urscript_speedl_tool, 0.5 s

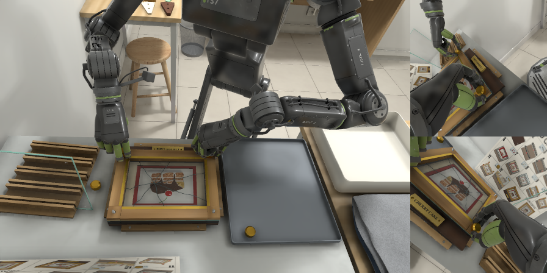R -165 595 462, -1 100 1, 24 2 -97, 16, tips 16 31 124, 23 62 125, 6 63 125, -10 40 64, -21 39 58. L 67 595 473, 0 100 0, 99 0 -15, 20, tips 15 -31 124, 24 -66 125, 6 -66 125, -10 -40 66, -22 -39 60. Base. Camera 1452, 7 75 66, 100 -9 0

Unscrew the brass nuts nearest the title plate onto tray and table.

speedl(in_tool([-0.002, 0.001, 0.000, -0.01, -0.01, -2.07]), a=5) # right
rq_move(253) # right
set_thumb([-0.001, 0.008, -0.004]) # right
set_index([-0.001, -0.007, -0.004]) # right
set_middle([0.000, -0.005, -0.002]) # right
set_ring([0.000, 0.000, -0.010]) # right
set_little([-0.001, 0.001, -0.005]) # right
speedl(in_tool([0.002, -0.001, 0.002, 0.00, 0.01, -2.06]), a=5) # left
rq_move(252) # left
set_thumb([0.005, -0.040, -0.016]) # left
set_index([-0.003, 0.020, -0.007]) # left
set_middle([-0.002, 0.023, -0.008]) # left
set_ring([0.000, 0.000, -0.011]) # left
set_little([0.003, -0.001, -0.008]) # left
set_base([0.000, 0.000, 0.000])
